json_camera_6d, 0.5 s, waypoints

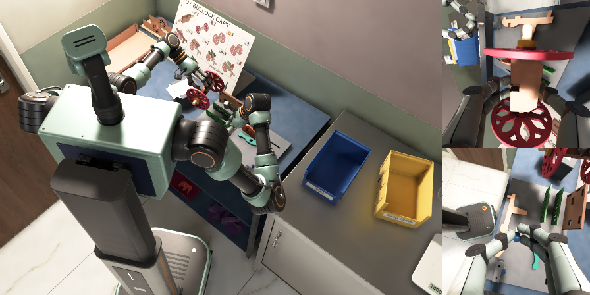R 32 -79 1467, -38 29 88, 41 -80 44, 4, tips 0 -11 145, 12 9 144, -12 12 147. L -66 -249 1579, 61 70 38, -59 9 80, 42, tips 0 44 146, 12 -15 146, -12 -15 146. Base. Camera 1367, 0 -56 -83
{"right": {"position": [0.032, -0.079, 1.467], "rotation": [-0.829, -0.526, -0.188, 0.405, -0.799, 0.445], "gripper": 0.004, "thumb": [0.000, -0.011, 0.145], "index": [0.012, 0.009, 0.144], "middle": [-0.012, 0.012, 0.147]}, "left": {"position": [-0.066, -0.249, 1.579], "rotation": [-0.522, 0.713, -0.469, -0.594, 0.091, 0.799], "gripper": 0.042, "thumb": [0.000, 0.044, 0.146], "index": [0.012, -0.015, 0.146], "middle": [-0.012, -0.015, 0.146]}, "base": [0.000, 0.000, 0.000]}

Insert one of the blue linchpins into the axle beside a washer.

{"right": {"position": [-0.004, -0.119, 1.470], "rotation": [-0.893, 0.001, -0.450, -0.071, -0.988, 0.140], "gripper": 0.000, "thumb": [0.000, -0.007, 0.143], "index": [0.012, 0.010, 0.144], "middle": [-0.012, 0.006, 0.145]}, "left": {"position": [-0.066, -0.249, 1.579], "rotation": [-0.522, 0.713, -0.469, -0.594, 0.091, 0.800], "gripper": 0.027, "thumb": [0.000, 0.021, 0.142], "index": [0.012, 0.002, 0.139], "middle": [-0.012, 0.002, 0.139]}, "base": [0.000, 0.000, 0.000]}
